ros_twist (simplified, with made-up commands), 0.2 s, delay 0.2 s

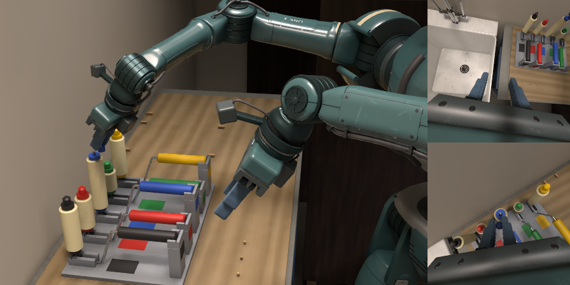R 635 -347 233, 34 -42 -84, -76 -64 1, 15. L 506 84 323, 44 -31 -84, -58 -82 0, 44. Base. Camera 758 752 807, -29 -83 -48, -94 34 -2

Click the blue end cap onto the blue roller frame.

right_twist: {linear: {x: 0.000, y: 0.000, z: 0.000}, angular: {x: 0.00, y: 0.00, z: 0.00}}
right_gripper: {position: 0.000}
left_twist: {linear: {x: 0.000, y: 0.000, z: 0.000}, angular: {x: 0.00, y: 0.00, z: 0.00}}
left_gripper: {position: 0.044}
cmd_vel: {linear: {x: 0.000, y: 0.000}, angular: {z: 0.00}}
